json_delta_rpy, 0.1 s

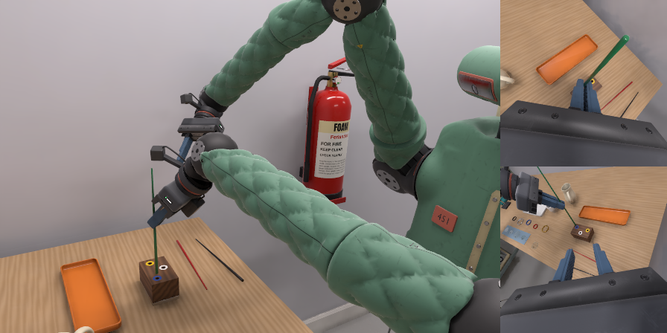R 623 -463 252, 59 51 -62, 56 -81 -14, 35. L 770 -275 195, 40 -51 -76, -79 -61 0, 4. Camera 992 476 579, -48 -82 -32, -87 50 3

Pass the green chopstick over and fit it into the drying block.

{"left": {"position": {"x": -0.4, "y": -0.1, "z": -2.4}, "grip": 0.00}}
